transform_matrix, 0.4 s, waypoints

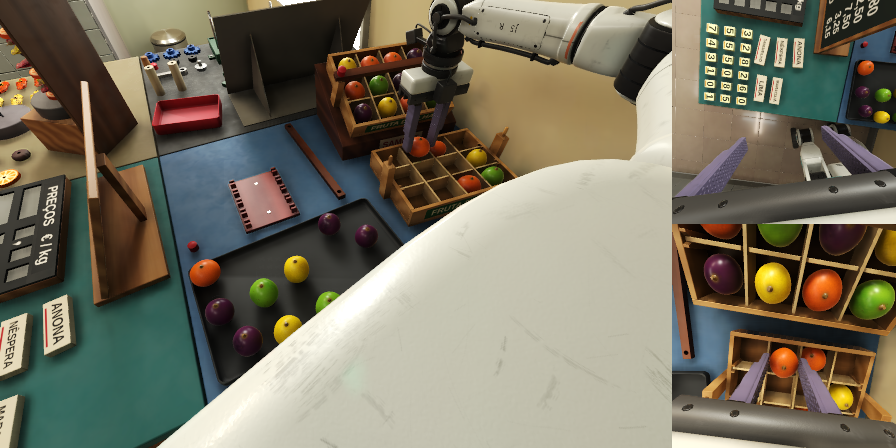R 431 -580 71, 0 0 -100, -37 -93 0, 50. L 364 249 279, 0 0 -100, 0 -100 0, 128. Base. Head -42 52. Camera 126 -50 515, 46 -41 -79, -67 -74 0
right matrix: 0.928 -0.372 0.005 0.431 -0.372 -0.928 -0.001 -0.580 0.005 -0.001 -1.000 0.071; gripper: 0.050
left matrix: 1.000 0.002 0.000 0.364 0.002 -1.000 -0.001 0.249 0.000 0.001 -1.000 0.279; gripper: 0.128
base: 0.000 0.000 0.000
head: -0.732 0.908

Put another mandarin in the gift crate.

right matrix: 0.926 -0.378 0.010 0.431 -0.378 -0.926 -0.001 -0.580 0.010 -0.003 -1.000 0.059; gripper: 0.061
left matrix: 1.000 0.002 0.000 0.364 0.002 -1.000 -0.001 0.248 0.000 0.001 -1.000 0.279
head: -0.730 0.908
